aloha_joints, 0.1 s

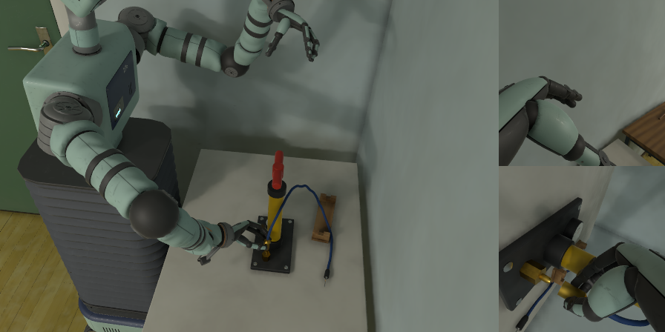R joints 80 54 -129 107 -34 -60 88, 499 -192 821, 88 -11 -46, 10 99 -3, 12, tips 12 26 104, 17 49 105, 3 51 105. L joints 76 13 1 95 91 -109 88, 522 -23 1300, -13 -80 -59, -94 28 -18, 81, tips 13 10 103, 18 -89 104, 3 -90 105. Torso joints 271. Base. Camera 555 -919 1799, -10 72 -69, 99 14 0
[1.319, 0.232, 0.015, 1.652, 1.592, -1.902, 1.532, 1.00, 0.013, 0.010, 0.103, 0.018, -0.089, 0.104, 0.003, -0.090, 0.105, 1.399, 0.948, -2.258, 1.861, -0.600, -1.040, 1.536, 0.14, 0.012, 0.026, 0.104, 0.017, 0.049, 0.105, 0.003, 0.051, 0.105, 0.271, 0.000, 0.000, 0.000]

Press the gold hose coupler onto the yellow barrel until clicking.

[1.319, 0.232, 0.015, 1.652, 1.592, -1.902, 1.532, 1.00, 0.013, 0.010, 0.103, 0.018, -0.089, 0.104, 0.003, -0.090, 0.105, 1.396, 0.947, -2.257, 1.858, -0.602, -1.041, 1.537, 0.00, 0.013, 0.044, 0.098, 0.017, 0.038, 0.100, 0.003, 0.043, 0.102, 0.271, 0.000, 0.000, 0.000]
